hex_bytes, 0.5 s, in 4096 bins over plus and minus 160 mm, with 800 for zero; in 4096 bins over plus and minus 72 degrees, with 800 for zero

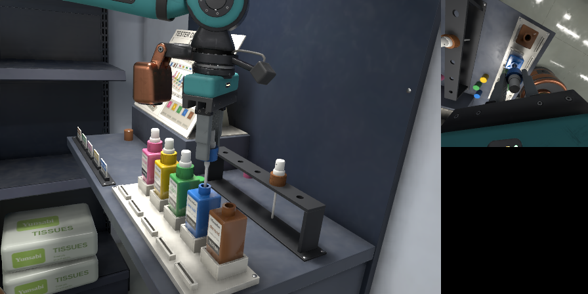R -5 180 542, 0 100 0, -36 0 -93, 31. Camera 1165, 3 31 95, 100 -9 0

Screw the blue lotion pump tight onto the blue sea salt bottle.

7FF7FD9FA800800800FF3
